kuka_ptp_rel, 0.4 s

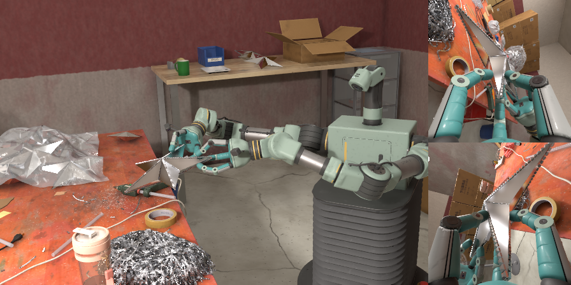R joints 127 92 -101 112 88 -49 -138, 532 -499 892, 96 9 -27, -28 9 -96, 38, tips 0 -29 146, 23 12 145, -24 11 145. L joints 89 -18 -66 66 -143 39 29, 554 -388 905, 43 -89 -14, 21 -5 98, 25, tips 0 18 146, 19 -11 147, -19 -11 147. Torso joints 11. Camera 1718 364 1378, -82 -49 -29, -50 86 -5

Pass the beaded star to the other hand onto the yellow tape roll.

R: GRIP(23.4)
R: SET_thumb({thumb_x 0.0, thumb_y 0.9, thumb_z -1.4})
L: GRIP(5.2)
L: SET_thumb({thumb_x 0.0, thumb_y -6.6, thumb_z -3.5})
L: SET_index({index_x -10.0, index_y 5.5, index_z -4.8})
L: SET_middle({middle_x 9.3, middle_y 5.7, middle_z -4.8})
